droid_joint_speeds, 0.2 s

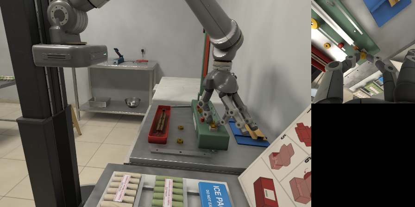R joints 0 52 -19 90 10 49 3, 645 -142 102, -1 0 -100, 71 -71 0, 16, tips 0 -21 176, 30 123 159, 0 19 178, -30 125 156. Torso joints 944. Base. Camera 499 -794 366, -10 94 -32, 99 11 3

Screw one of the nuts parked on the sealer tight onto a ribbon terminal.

[-0.37, 0.11, -0.52, 0.03, 0.59, 0.11, 1.74, 0.99, 0.000, 0.000, 0.000, 0.000, 0.000, 0.000, 0.000, 0.000, 0.000, 0.000, 0.000, 0.000, 0.000, 0.000, 0.000, 0.00]
